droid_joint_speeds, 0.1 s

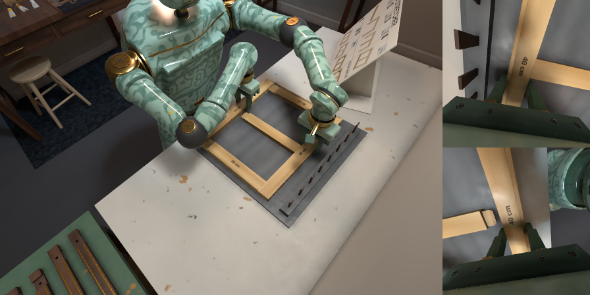R joints 100 5 -77 114 -143 132 148, 397 38 23, 0 1 -100, -100 -1 0, 40. L joints 118 0 -103 44 -108 104 -81, 687 41 23, 1 -1 -100, -100 0 -1, 40. Torso joints 131. Base. Camera 835 -447 688, -44 36 -82, 70 71 -7

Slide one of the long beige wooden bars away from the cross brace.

[0.02, 0.00, 0.00, -0.07, 0.02, -0.02, -0.06, 0.99, 0.00, 0.00, 0.00, 0.00, 0.00, 0.00, 0.00, 0.73, 0.000, 0.000, 0.000, 0.00]
